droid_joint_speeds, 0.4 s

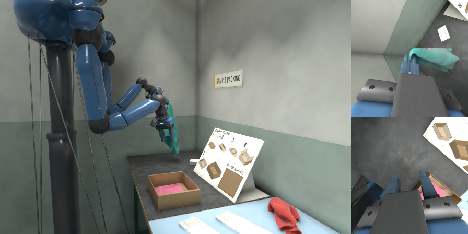R joints -25 -1 114 6 -96 -32, 439 -27 224, 23 21 -95, 84 -54 8, 49. L joints 10 -8 146 3 -85 -72, 478 275 419, 79 9 -60, -52 -42 -74, 3. Torso joints 842. Base. Camera 298 -1180 462, 16 98 -10, 99 -16 -1

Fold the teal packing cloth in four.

[0.11, -0.16, 0.01, 0.28, 0.36, -0.17, 0.51, 0.01, 0.04, -0.01, 0.04, -0.07, 0.62, 0.97, 0.000, 0.000, 0.000, 0.000]
